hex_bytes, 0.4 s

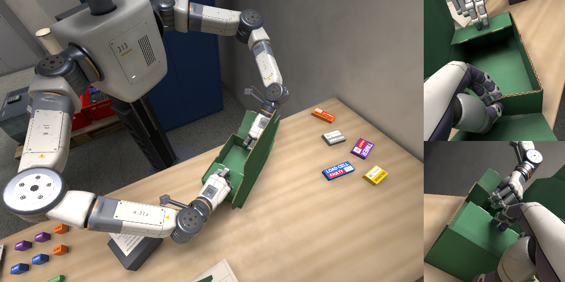R -40 646 289, 23 90 38, 47 -44 76, 79, tips 15 0 124, 24 94 125, 6 94 125, -10 40 66, -22 39 60. L 78 668 487, -32 95 4, 34 7 94, 0, tips 17 -46 121, 23 -57 122, 4 -59 122, -9 -31 79, -19 -32 73. Base. Camera 726, -8 79 60, 99 11 0

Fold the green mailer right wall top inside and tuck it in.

7FC8038218307F77FA2D18008008007F47F67F2800800800800800800800800800800800800800800800FFF800800800800800800800800800800800800800800800800800800
